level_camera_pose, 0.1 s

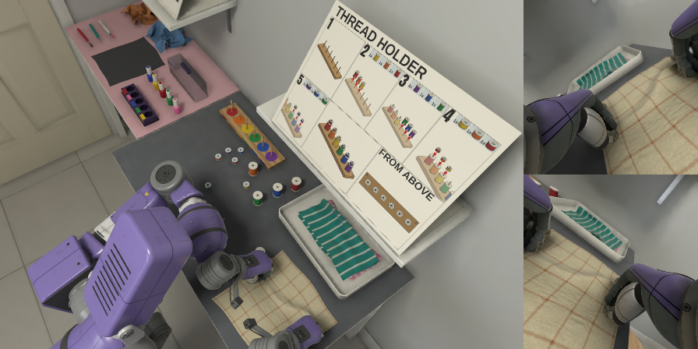R 99 1068 223, 3 100 2, 83 -3 56, 7, tips 15 39 122, 21 59 124, 4 62 124, -13 61 122. L -5 1067 377, 3 100 2, -83 3 -56, 5, tips 16 -40 123, 21 -58 124, 4 -62 124, -13 -58 122. Base. Camera 1081, 0 83 56, 100 0 0
R525767306503600502583497556007t500500500i500500500m500500500r500500500 L499767344503600502417503444005t500500500i500500500m500500500r500500500 B500500500

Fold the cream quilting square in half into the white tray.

R525767306502600502583497556000t501507498i500495499m500497500r500495500 L499767344503600502417503444009t499504501i500498501m500500501r500501500
